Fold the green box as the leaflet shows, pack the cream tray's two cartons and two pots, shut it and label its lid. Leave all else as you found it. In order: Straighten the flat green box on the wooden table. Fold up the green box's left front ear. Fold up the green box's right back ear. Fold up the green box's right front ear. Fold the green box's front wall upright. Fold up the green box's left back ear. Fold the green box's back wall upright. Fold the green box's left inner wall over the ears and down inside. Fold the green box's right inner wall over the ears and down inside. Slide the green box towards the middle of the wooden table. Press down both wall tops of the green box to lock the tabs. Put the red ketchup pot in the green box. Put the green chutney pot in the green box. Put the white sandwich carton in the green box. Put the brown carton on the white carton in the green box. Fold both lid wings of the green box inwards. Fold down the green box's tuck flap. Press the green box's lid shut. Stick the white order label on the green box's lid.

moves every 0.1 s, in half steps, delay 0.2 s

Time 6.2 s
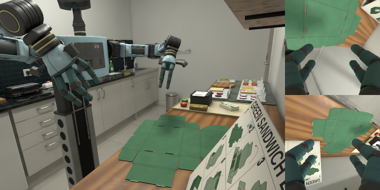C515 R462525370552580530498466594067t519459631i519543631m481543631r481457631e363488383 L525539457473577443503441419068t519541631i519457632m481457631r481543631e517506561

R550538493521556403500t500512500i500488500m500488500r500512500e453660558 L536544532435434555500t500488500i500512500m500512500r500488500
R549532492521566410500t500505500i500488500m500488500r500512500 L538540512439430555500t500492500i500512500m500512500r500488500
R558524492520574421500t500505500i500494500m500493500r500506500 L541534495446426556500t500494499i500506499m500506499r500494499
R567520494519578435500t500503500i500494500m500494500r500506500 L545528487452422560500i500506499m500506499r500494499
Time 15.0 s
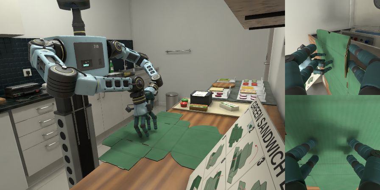C515 R501590436522597487552500585061t519461631i519538631m481538631r481462631e430521396 L494578489454551427533586539060t519538631i519462631m481462631r481540631e494519594

L465496445r500496500
Rt500503501 L466506447
L470514452r500496500e511532467
L473522457
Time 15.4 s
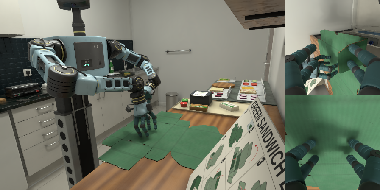C515 R501590436522597487552500585061t518461631i519538631m481538631r481462631e430521397 L490575481454550427533586539060t519538631i519462631m481462631r481540631e496522591

L478526464
L480528469
Rt500503500 L483528477r500501500
L489522485r500502500
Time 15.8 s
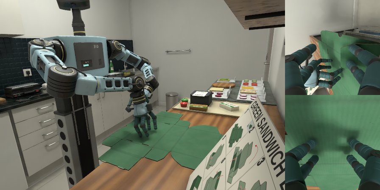C515 R500590436522597486552500585061t518461631i519538631m481538631r481462631e430521397 L485578474454550427533586539060t519538631i519462631m481462631r481536631e497527586

Lt499500501
hold
L499496498
L500470500t500501500
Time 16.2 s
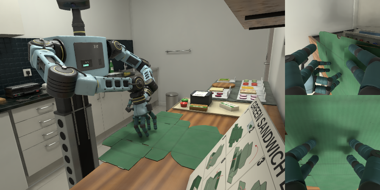C515 R500590436522597486552500585061t518462631i519539631m481538631r481462631e430521397 L483581471454550427533586539059t519538631i519462631m481462631r481537631e497530583

L501440502
Ri500498501 L507408510
L511392519
L511414519
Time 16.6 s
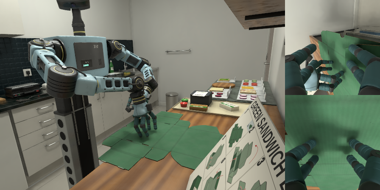C515 R500590436522597486552500585061t518462631i519539631m481538631r481462631e430522397 L484576471454550427533586539060t518538631i519462631m481462631r481538631e498529584

Rt501503500 L506448513
hold
hold
Rt501504500 L498498501
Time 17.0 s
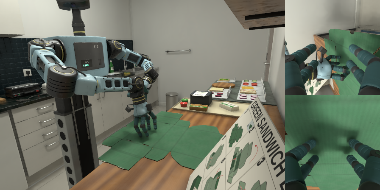C515 R500590436522597487552500585061t518462631i519538631m481538631r481462631e430522396 L485564474454551427533586539060t518538631i519462631m481462631r481538631e499522588

hold
hold
hold
R497486499 L490520476516494482500
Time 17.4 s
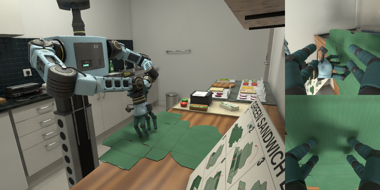C515 R500590436522597487552500586061t519462631i519539631m481538631r481462631e430521396 L485563474454550427533586539060t518538631i519462631m481462631r481538631e499521589

R498464490503502497500 L481540456532488464500
R506454449515506480500t500503500i500497500 L480550450544484450500
R513454400531510462500t499498500i500500499 L485548461549480441500
R524464365545512448500t499497500e368488425 L493544475550478439500
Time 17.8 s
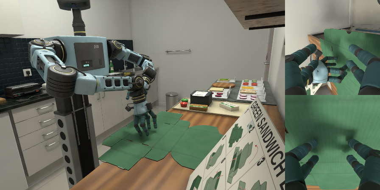C515 R501588435523597487552499585056t519465631i519537632m481538631r481462631e429521396 L484568471461561431540578548060t518539631i519462631m481462631r481538631e500523586

R533468348552514440500i500502500e365490437 L496542482549476437500
R544472343555514436500 L499542483549476437500
R552476340554516435500i500501500 L500544480549476437500
R556484335552516435500 L498546477551476438500
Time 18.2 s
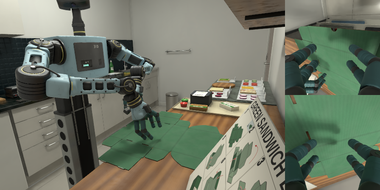C515 R505582417546589507553466578059t518463631i519538631m481538631r481462631e413519385 L483576467490585449554548570060t518539631i519462631m481462631r481538631e505529572

R558490328552518434500 L496548476549478441500
R558492324550520434500 L494554481537484455500
R553494332549522437500 L496560491
R533498381537518451500 L497558499
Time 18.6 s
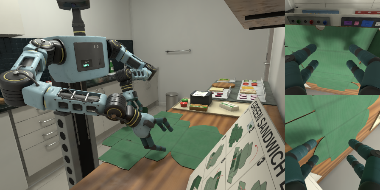C515 R515579393572564527541430558060t518462631i519538631m481538631r481462631e402522383 L484583464524594474553510584060t518539631i519462631m481462631r481538631e506537549

R517504440 L500552504e492510492
R517514490 L498536505
R530522518
R551522537
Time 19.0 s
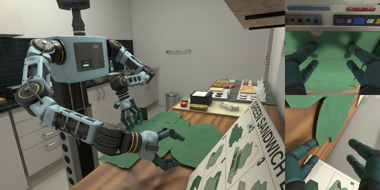C515 R521579374587539531526412540060t518462631i519538631m481538631r481462631e408534391 L483592463532593481552500586060t518538631i519462631m481462631r481538631e503540541

R567514547
R559506544 Lt501499500
R543500533
L499490503
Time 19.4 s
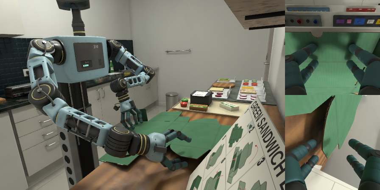C515 R529582379588537530524411539060t518462631i519538631m481538631r481462631e415536396 L483594463532593481552500586060t518539631i519462631m481462631r481538631e503541540

L499478503
L498458501t500500499
L507444497
L542444475502500505500t499500500
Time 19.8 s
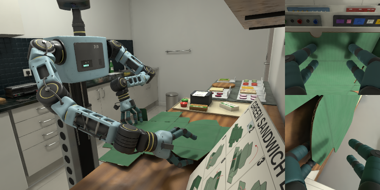C515 R533582382588538530525411539060t518462631i519538631m481538631r481462631e420536399 L483593463532593481552500586060t519538631i519462631m481462631r481538631e503540540

L585456450507500512500
L627482422512500517500
L647506411510500517500
R499498503 L615524429
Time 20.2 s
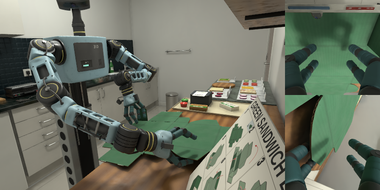C515 R533582382588538530525411540060t518462631i519538631m481538631r481462631e420536399 L491585459529594483552500586059t518538631i519462631m481462631r481538631e505537539

L570534460
L527536486
R495494509 L506532499
R488480527503500497500 L499522503
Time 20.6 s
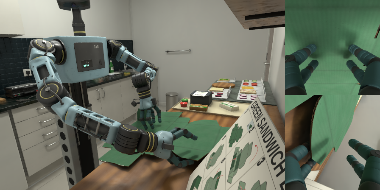C515 R534582382588538530525411539060t518462631i519538631m481538631r481462631e420536399 L507587448522597487552500586059t518538631i519462631m481462631r481538631e506534532

R482464543507502495500 L499516503500500500500
R489432525512500493500e457492471 Lt501500500
R498406495516494491500e486472473
R488382483529486487500
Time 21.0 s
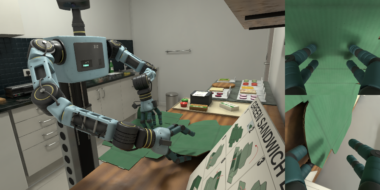C515 R532580384588536530524411538061t518461631i519538631m481538631r481461631e416536397 L508590448522597486552500586059t518538631i519462631m481462631r481538631e506534531

R469372494541476484500 Li500499501
R443374519541460489500 Lt501499501
R424382540535446495500t500503500 Li500499501
R406402559525436502500t500504500
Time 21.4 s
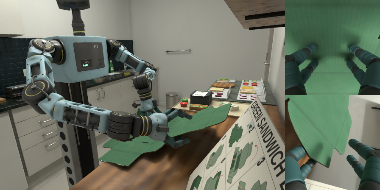C515 R529562384588525541515404525062t518460631i519538631m481538631r481462631e413533393 L508589448521597487552500585060t518539630i519463630m481462631r481538631e506534531

R394424571516434506500e467470471
R382450580510442507500t501505500e440482474
R381470581507456506500t501505500e421488476 Li500498501
R407488563504472505500 Lt501499501
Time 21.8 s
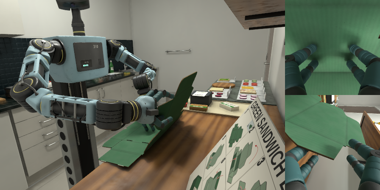C515 R515547393570518569510402516062t518460631i519538631m481538631r481462631e408529388 L508590448521597487552500585060t519539631i519463631m481462631r481538631e506534531

R450496535 Lt501499501i500498501
R517502488500502500500
R571508449499518498500 Li500498501
R607524425496538495500
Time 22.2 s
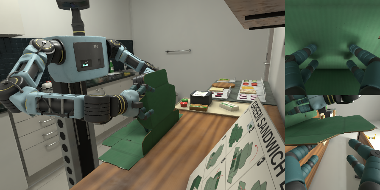C515 R501544401560518578509402515058t519464631i519538631m481538631r481462631e397528385 L508590448522597487552500585059t519538631i519462631m481462631r481538631e506534531

R619544417492554492500t500499500
R609568419486562493500t500498500e551518528 Li500498501
R588584417479564496500t500497500 Lt501499500
R545586399477552502500
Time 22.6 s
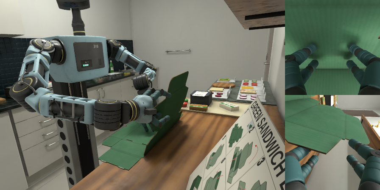C515 R514547392570517569509402515057t519465631i519538631m481538631r481462631e408529388 L508590448522597487552500585059t519538631i519462631m481462631r481538631e506534531

R505576386476538506500t499498500
R485552406483522505500
R486528443
hold
